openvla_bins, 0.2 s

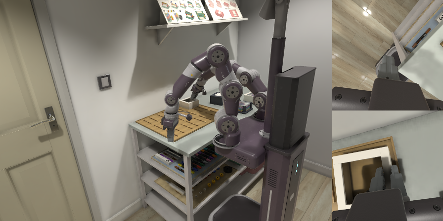R 227 -109 1787, -26 65 71, 79 -28 54, 16. L 23 145 1084, -1 92 40, 36 -37 86, 0. Base. Camera 1445, -8 -93 -37

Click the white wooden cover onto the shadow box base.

128 128 128 128 128 128 30 128 128 128 128 128 128 0 128 128 128
